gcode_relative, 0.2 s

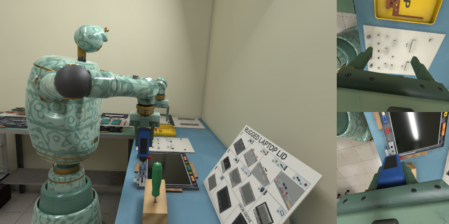R 433 -244 177, 0 0 -100, 99 12 0, 42. L 438 297 144, 0 1 -100, 100 0 0, 97. Base. Camera 550 -1070 488, -4 98 -21, 100 5 7

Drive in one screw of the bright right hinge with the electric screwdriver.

T1 G91 G1 X-0.4 Y0.0 Z-5.7 A0.0 B0.0 C0.0 S31.9
